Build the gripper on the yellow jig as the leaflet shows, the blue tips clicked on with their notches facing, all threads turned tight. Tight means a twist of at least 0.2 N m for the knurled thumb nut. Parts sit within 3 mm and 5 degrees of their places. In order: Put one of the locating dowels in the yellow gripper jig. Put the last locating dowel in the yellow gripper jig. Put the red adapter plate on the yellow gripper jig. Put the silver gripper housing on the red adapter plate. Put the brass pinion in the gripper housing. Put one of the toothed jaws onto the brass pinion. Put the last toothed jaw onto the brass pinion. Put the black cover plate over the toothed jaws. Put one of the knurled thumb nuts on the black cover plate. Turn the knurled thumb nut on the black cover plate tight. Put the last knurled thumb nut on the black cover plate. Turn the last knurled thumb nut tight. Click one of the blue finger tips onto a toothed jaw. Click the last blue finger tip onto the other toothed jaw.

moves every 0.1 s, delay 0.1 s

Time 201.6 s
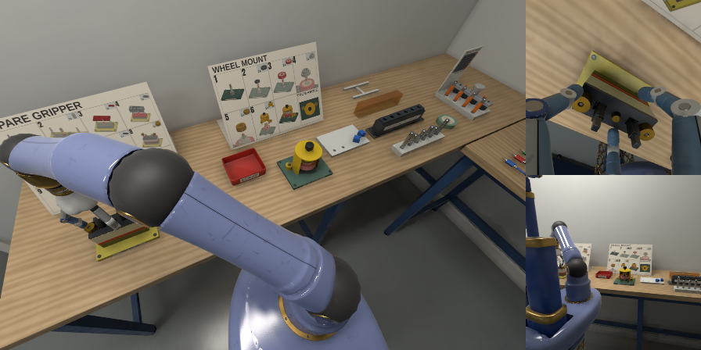C554 R394642316499600498591501542078t500449647i539523647m461522646e468560287 E486554

R497500472t500509499
R519500478t500502500
R518498496t500498500
R503499512t500496500
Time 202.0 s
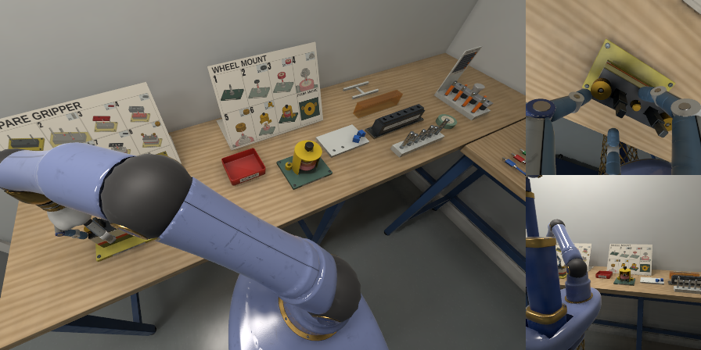C554 R394642307500600499591501542071t500459646i540523647m461522646e469558283 E486554

R494501517t500497500
R496500518t500499500
R500500520t500503500
R501500518t500507500
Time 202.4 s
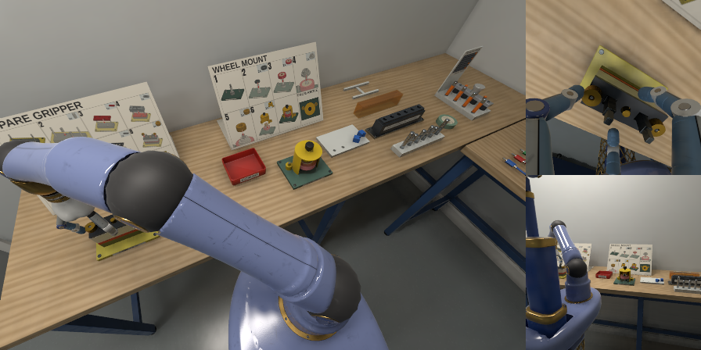C554 R394642312499600498590501543078t500449647i539523647m461522646e468559286 E486554

R492501501t500510500
R484500482t500511500
R499500473t500508499
R519500478t500502500
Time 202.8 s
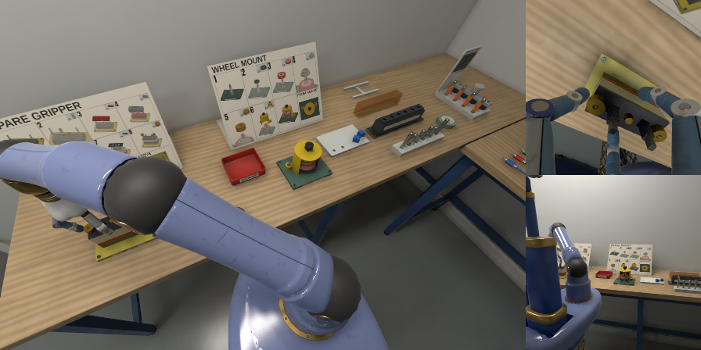C554 R390642312500600499591501542073t500456647i539523647m461522646e465563286 E486554

R517498496t500498500
R503499512t500496500
R495501517
R496500518
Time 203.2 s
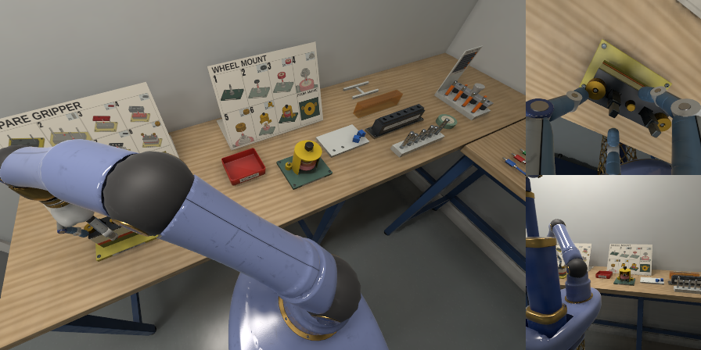C554 R395642310499600499591501542075t500453647i539523647m461522646e469558284 E486554

R500500520
R501500518t500507500
R492500501t500510500
R484500481t500511500
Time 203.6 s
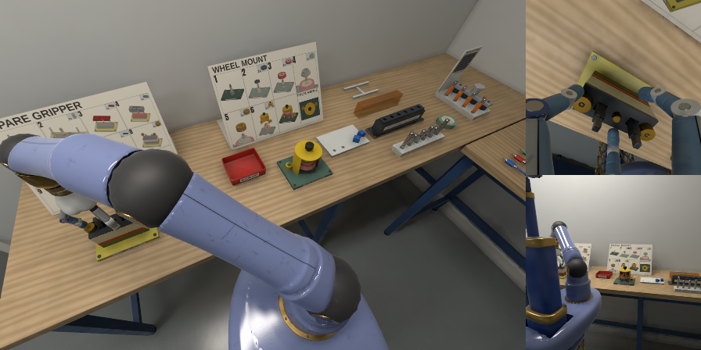C554 R393642316499600499591501542078t500450647i539523647m461522646e468561287 E486554

R499500473t500508499
R520500479t500501500
R518498496t500497500
R502499512
